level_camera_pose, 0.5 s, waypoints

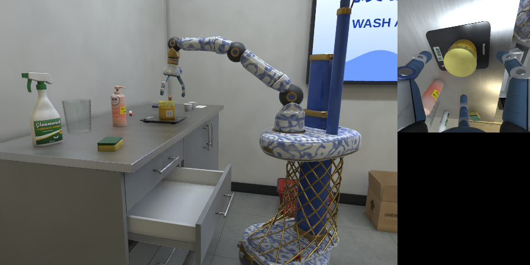R -158 118 1515, -14 99 -1, 58 7 -81, 132, tips 0 -73 147, 64 37 147, -64 37 147. Camera 1186, 0 22 98, 100 0 0
R461529629486599499558507419132t500500500i500500500m500500500

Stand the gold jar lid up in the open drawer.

R457545629486599499558507419105t500514500i487493500m513493500
